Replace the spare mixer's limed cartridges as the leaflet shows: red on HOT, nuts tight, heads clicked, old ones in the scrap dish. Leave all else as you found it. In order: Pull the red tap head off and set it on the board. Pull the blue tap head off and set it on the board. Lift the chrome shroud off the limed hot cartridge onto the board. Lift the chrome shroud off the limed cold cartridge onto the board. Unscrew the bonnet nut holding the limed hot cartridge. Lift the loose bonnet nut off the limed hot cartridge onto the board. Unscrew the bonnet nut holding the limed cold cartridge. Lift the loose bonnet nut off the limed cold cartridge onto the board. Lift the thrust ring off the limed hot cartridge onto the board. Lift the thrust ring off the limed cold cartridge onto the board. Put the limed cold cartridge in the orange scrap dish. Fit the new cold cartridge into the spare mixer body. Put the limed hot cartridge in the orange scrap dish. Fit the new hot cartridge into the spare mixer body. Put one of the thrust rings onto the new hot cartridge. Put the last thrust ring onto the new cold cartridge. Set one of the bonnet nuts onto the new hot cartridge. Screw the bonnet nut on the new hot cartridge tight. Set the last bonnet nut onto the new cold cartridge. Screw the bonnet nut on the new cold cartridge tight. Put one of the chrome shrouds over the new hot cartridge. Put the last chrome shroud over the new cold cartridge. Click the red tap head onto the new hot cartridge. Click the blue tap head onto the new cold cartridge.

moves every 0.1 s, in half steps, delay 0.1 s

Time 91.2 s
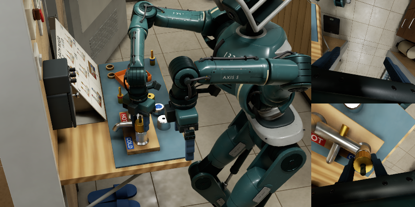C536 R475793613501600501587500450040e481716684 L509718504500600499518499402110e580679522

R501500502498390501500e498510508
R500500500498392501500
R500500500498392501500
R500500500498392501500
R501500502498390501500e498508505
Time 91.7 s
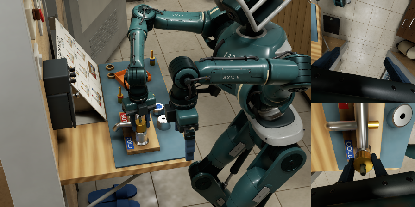C536 R475793613501600501589499545040e480720685 L509718504500600499518499402110e580679522

R500500500498392501500
R500500500498392501500
R500500500498390501500e498508505
R500500500498390501500
R500500500498392501500
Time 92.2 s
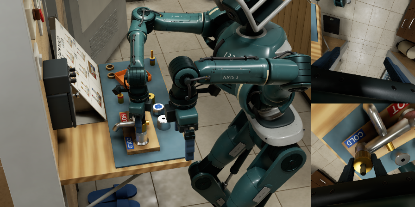C536 R475793613501600501512499599040e480723686 L509718504500600499518499402110e580679522

R500500500498392501500e499506503
R500500500498392501500
R500500500500390500500
R500500500500394500500e499506503
R500500500500420500500
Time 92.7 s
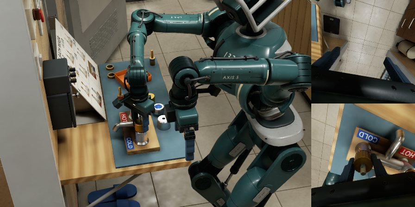C536 R475793613500600501423500564040e479725686 L509718504500600499518499402110e580679522

R500500500500446500513
R500500500500472500500
hold
hold
R500500500500508500500
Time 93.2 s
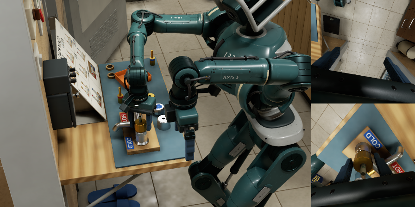C536 R475793613500600501406500535053e479726686 L509718504500600499518499402110e580679522

R500500500500546500500
R500500500500588500500e501492502
R500500500500608500500
R500500500500612500500e502488499
R500500500500612500500
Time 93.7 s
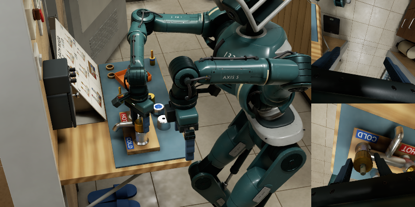C536 R475793613500600501444500583053e479725686 L509718504500600499518499402110e580679522

R500500500500614500500
R500498500500614500500e502488499
R500500500500612500500
R500500500500612500500
R500502500499612498500e502488499
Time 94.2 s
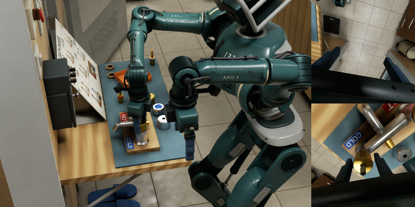C536 R475793613500600501542499591053e480722686 L509718504500600499518499402110e580679522

R500500500500612500500
R500498500500612500500
R500500500500612500500e503488496
R500500500500610500500
R502500499500612500500
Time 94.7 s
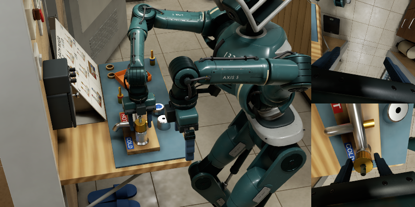C536 R475793613500600500599500512053e480719685 L509718504500600499518499402110e580679522

R500500500500612500500e504484498
R500500500500612500500
R500500500499612498500
R500500500499612498500e504486498
R498500501500612500500
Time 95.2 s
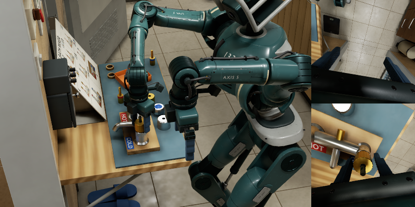C536 R475793613501600500562500422053e481716684 L509718504500600499518499402110e580679522

R500500500500612500500e507476492
R500500500500612500500
R502500499500612500500
R500500500500612500500
R500500500500612500500e508478493
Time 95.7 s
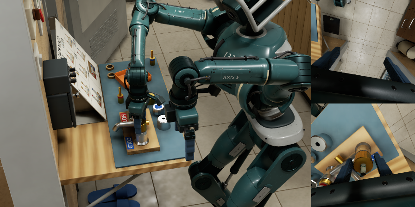C536 R475793613500600501465501406053e482711683 L509718504500600499518499402110e580679522

R500500500500612500500
R500500500500612500500
R500500500498604501500e509478491
R500500500498566501500
R500498500500526500500
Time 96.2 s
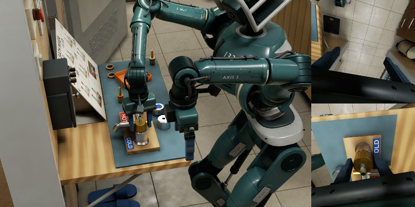C536 R475793613500600500403500475053e484706680 L509718504500600499518499402110e580679522

hold
R500500500500500500460
R500500500500498500460
R500500500500498500460
R500500500500500500460
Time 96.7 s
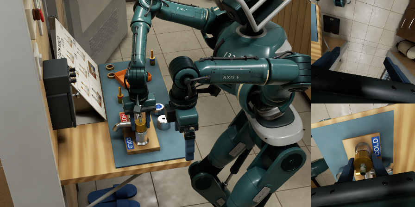C536 R475793613500600501402500480042e485705680 L509718504500600499518499402110e580679522

R500500500500500500490
R500500500500500500490
R500500500500500500490
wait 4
R500500500500456500500
R500500500500412500500e493516508
R500500500500392500500
R500500500500390500500
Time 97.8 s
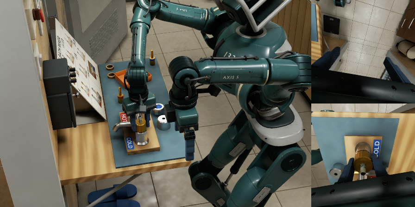C536 R475793613500600501413500451041e484707681 L509718504500600499518499402110e580679522

R500500500500390500500e493520508
R500500500500390500500
R500500500500390500500
R500500500500392500500e495516507
R501500502500390500500
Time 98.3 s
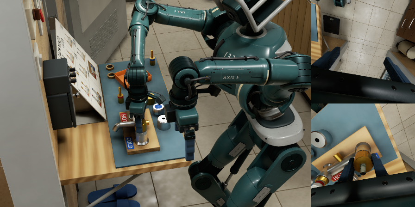C536 R475793613500600500494500400041e482713683 L509718504500600499518499402110e580679522

R501500502500390500500e497512506
R501500502500392500500
R501500502500392500500
R501500502500390500500e497510504
R501500502498390501500
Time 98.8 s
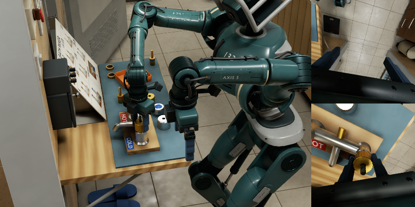C536 R475793613501600500580500440041e481717685 L509718504500600499518499402110e580679522

R501500502498390501500
R501500502501390502500e497512504
R501500502501390502500
R499500503501390502500e498510501
R499500503498390501500
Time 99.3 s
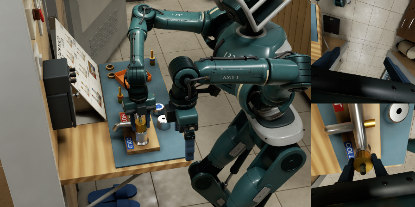C536 R475792613501600500594499535041e480720686 L509718504500600499518499402110e580679522

R499500503498390501500e499504503
R498500501499390503500
R498500501499390503500
R498500501498390501500
R498500501498390501500e499504503
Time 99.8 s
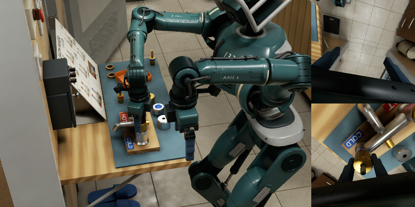C536 R475792613501600501522499598041e480723686 L509718504500600499518499402110e580679522

R498500501498392501500
R498500501498392501500
R498500501498390501500
R500500500498396501500e499504503
R500500500498418501500
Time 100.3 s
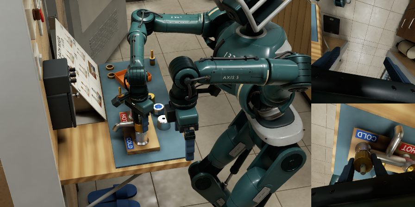C536 R475792613501600501430500571041e479725686 L509718504500600499518499402110e580679522

R500500500500444500512
R500500500500472500500
hold
hold
R500500500500508500500
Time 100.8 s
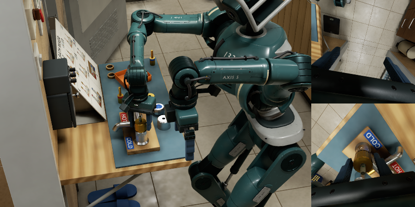C536 R475792613500600501406500534053e479726687 L509718504500600499518499402110e580679522

R500500500500546500500
R500500500500588500500e502488499
R500500500500608500500
R500498500500610500500
R500500500500614500500
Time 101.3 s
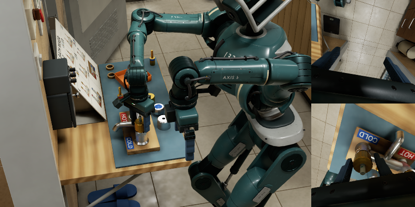C536 R475792613500600501435500576053e479724686 L509718504500600499518499402110e580679522

R500500500500612500500e501492497
R500500500500610500500
R500500500500612500500e502486499
R500500500498612501500
R500500500500612500500e502490499
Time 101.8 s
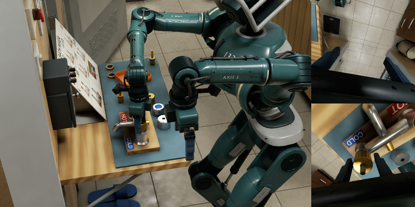C536 R475792613501600501532499595053e480722686 L509718504500600499518499402110e580679522

R500500500499612498500
R499500498499612498500e503486496
R500500500500612500500
R500500500500612500500
R502500499500612500500e503488496
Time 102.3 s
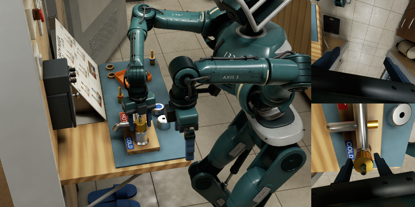C536 R475792613500600500597500523053e480719686 L509718504500600499518499402110e580679522

R500500500500612500500
R500500500500612500500e504482495
R500500500499612498500
R500498500499612498500e504482495
R500500500500612500500
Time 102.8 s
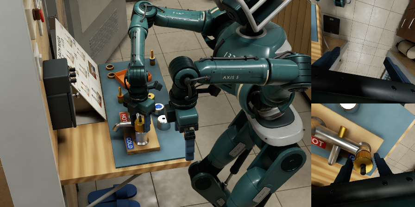C536 R475792613500600500570500429053e481716685 L509718504500600499518499402110e580679522

R500500500500612500500
R500500500500612500500e506482494
R500500500499612498500
R500500500499610498500e507480492
R500500500500610500500
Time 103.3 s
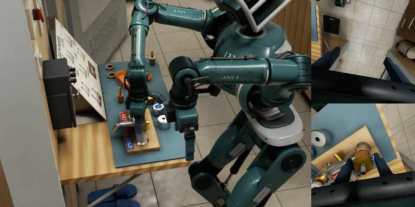C536 R475792613500600500475500403053e482712683 L509718504500600499518499402110e580679522

R500500500500614500500
R501500502500612500500e509478491
R500500500500604500500
R502500499500566500500
R500500500500526500500
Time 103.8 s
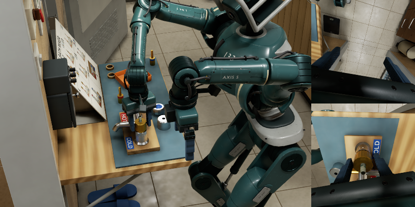C536 R475792613500600501405501468053e484706681 L509718504500600499518499402110e580679522

R498500501500504500500
R500500500500500500460
R500500500500500500460
R500500500500500500460
R500500500500500500490
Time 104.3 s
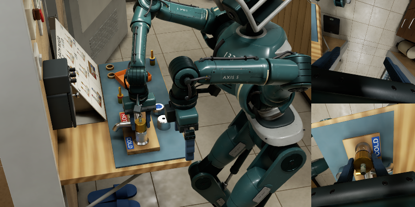C536 R475792613500600501402500479042e484706680 L509718504500600499518499402110e580679522

R500500500500500500490
R500500500500500500490
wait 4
R500500500500454500500
R500500500500408500500e493514508
R500500500500388500500
R500500500500386500500
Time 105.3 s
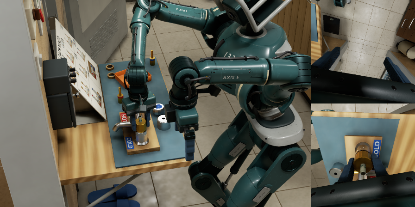C536 R475792613500600501414501450041e484708681 L509718504500600499518499402110e580679522

R500500500500386500500e494518510
R500498500500386500500
R500498500500388500500
R500498500500388500500e495516507
R500498500498386501500
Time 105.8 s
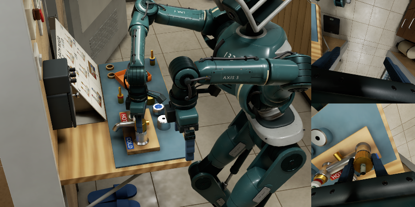C536 R475792613501600501498501400041e482713683 L509718504500600499518499402110e580679522

R500498500498386501500
R500498500498386501500e497512506
R500498500498388501500
R500498500498388501500
R500498500498388501500e498510508
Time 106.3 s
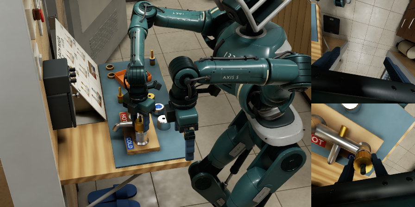C536 R475792613501600501585500448041e481717685 L509718504500600499518499402110e580679522

R500498500498386501500
R500498500498390501500
R500498500498416501500
R501500502500446500500e500500500
R500496500500472500500
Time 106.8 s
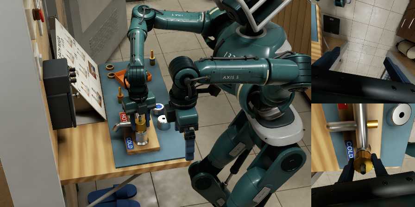C536 R475792613501600500592500538041e480721686 L509718504500600499518499402110e580679522

R500490500
hold
hold
hold
R500488500
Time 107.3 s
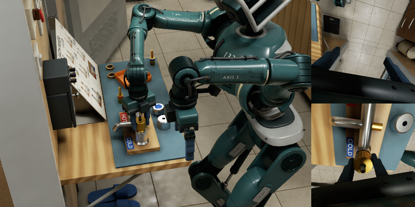C536 R475791613501600500587500549041e480720686 L509718504500600499518499402110e580679522

R500474500
R500454500
R500440500
R500430500
R503434501
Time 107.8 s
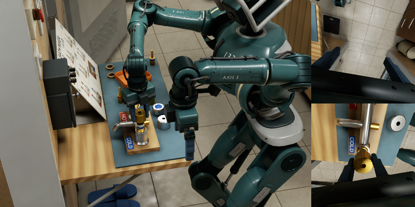C536 R475781613501600500587500549041e481716687 L509718504500600499518499402110e580679522

R502458499
R500486500
hold
R500500500
R502498499500502500500e502494499
R508496502500516500500e504486500
